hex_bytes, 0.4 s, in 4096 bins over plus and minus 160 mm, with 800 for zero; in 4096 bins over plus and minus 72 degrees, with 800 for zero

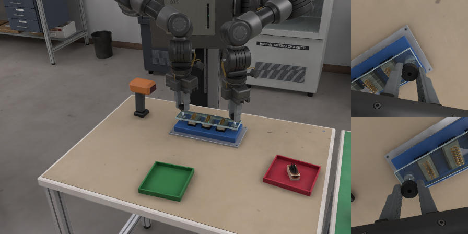R -6 653 1174, 0 100 0, 76 0 -65, 27. L 170 658 1098, 0 100 0, 37 0 -93, 25. Camera 744, -2 51 86, 100 5 0

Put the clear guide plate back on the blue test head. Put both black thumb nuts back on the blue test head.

8057F38388017FF7F1FD58097FD8168077F93FCFD0
